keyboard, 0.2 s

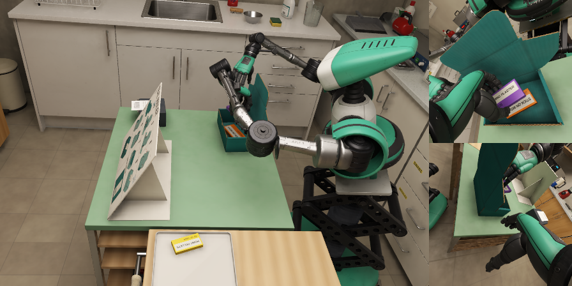R 206 766 1472, 0 100 0, -49 0 -87, 96, tips 15 -12 123, 21 106 124, 4 106 125, -12 107 122, -28 104 102. L 169 754 1230, -1 100 -1, -89 -1 -45, 45, tips 15 -15 124, 21 -75 125, 4 -75 126, -12 -75 122, -27 -72 110. Base. Camera 1683, 5 60 80, 100 -9 0

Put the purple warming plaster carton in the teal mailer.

L> d1 f39 w1 x15
